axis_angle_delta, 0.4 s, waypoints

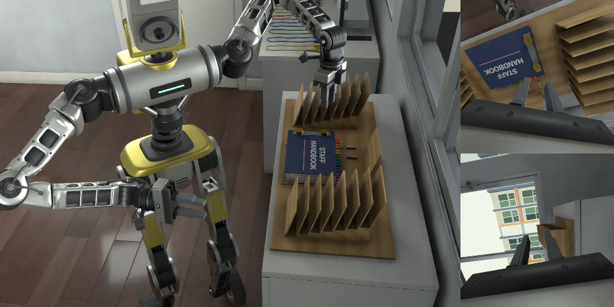R 374 -45 1021, 70 71 -1, 6 -7 -100, 30. L 169 476 1060, 0 0 -100, -42 91 0, 31. Base. Camera 1224 -327 1894, -72 32 -62, 44 90 -5

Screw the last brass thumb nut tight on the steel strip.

done
